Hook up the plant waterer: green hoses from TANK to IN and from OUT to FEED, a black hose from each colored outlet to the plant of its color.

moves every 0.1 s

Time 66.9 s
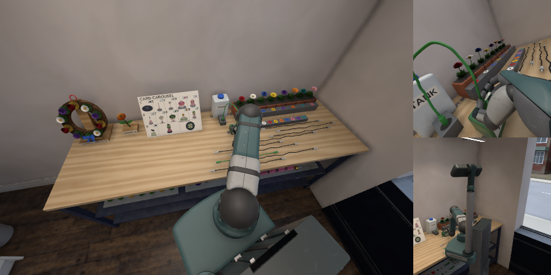C552 R553705443461539583590496544000t519534606i520552606m506543570e542605360 E470552

R498510500500500500500t500509495i501491496m500500497
R498514499t500511494i502490495m500500497
R498517498t500512494i502488494m500500497
R497517499498500500500t500514493i502487493m500500497
Ri503487493m500500497
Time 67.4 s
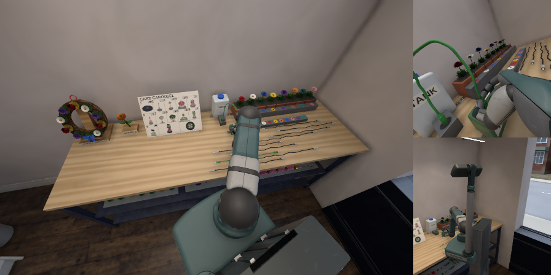C552 R553707445461539583589495545000t519535606i520552606m507543565e542608362 E470552

R499512499m500501498
R501512498
R501512496
R499512494
R497512495
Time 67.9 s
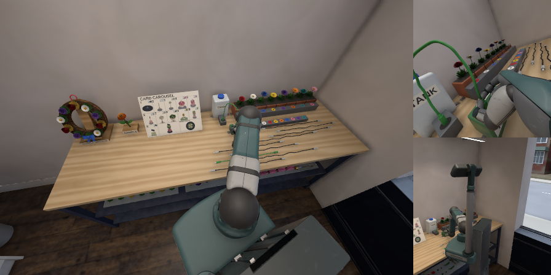C552 R553707444461539584589494544000t519535606i519552607m507544563e543607361 E470552

R495513496
R496513497
R498513497
R499512497
hold
hold
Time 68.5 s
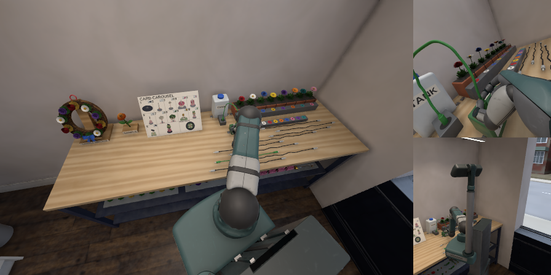C552 R553707445461539583589494545000t519535606i519552607m507544563e542607361 E470552

R499509497
R499506498m500501499
R499502498t500509496i502493496m500500502
R500499498t499501500i499505500m500500504
R500498499t499494501i498512501m500499510
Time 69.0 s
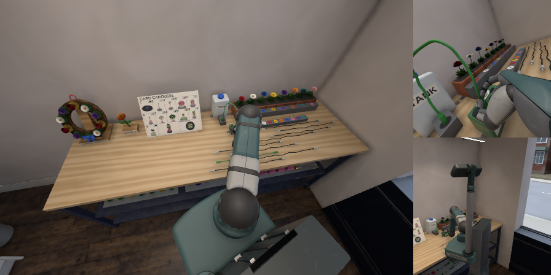C552 R553707443461540583589496545000t519535606i523553607m507544565e542606360 E470552

Rt498493501i495513500m500499509
Rt499493501
R500499500t499497499
R501497497t500500499i499500500
R503495493500501500500
